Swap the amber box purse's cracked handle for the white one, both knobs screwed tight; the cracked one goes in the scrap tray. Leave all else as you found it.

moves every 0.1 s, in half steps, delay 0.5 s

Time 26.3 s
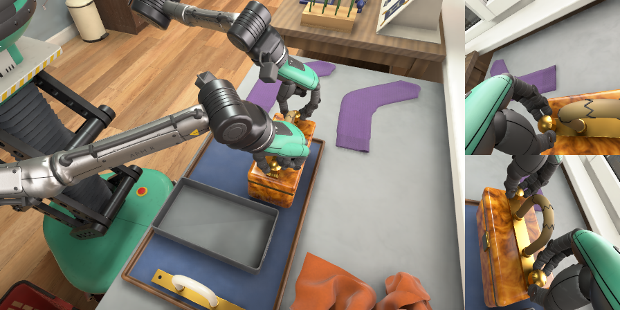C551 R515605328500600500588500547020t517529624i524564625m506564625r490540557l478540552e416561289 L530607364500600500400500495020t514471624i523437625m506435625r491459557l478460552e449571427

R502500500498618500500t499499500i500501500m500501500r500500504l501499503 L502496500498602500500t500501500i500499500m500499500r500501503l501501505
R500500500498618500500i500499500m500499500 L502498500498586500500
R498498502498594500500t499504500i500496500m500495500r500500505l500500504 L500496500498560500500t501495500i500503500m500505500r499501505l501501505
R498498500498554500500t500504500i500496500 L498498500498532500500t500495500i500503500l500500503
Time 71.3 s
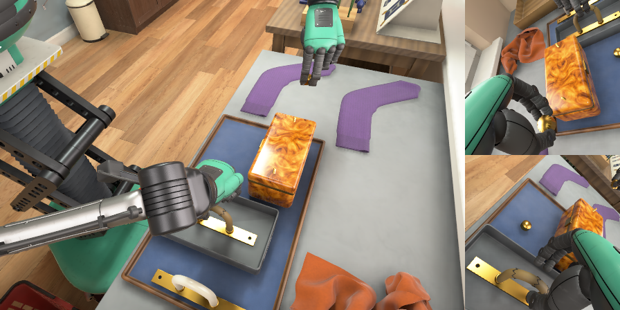C551 R485608311500600500535500594035t515522624i524571625m506572625r490540563l478539557e399561270 L536593380500600500506500600016t515469624i524438625m506436625r490458556l478459551e462544428

R483506422500502500500
R486504435
R489504455498502500500
R494502477
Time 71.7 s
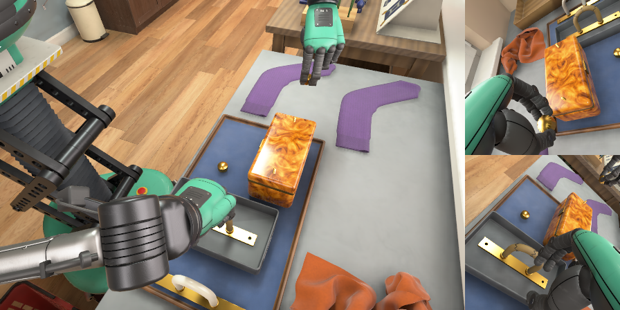C551 R481605292500600500537500593035t515522624i524571625m506572625r490540565l479539559e393557264 L536593380500600500506500600016t515469624i524438625m506436625r490458556l478459551e462543428

hold
hold
hold
R500500500
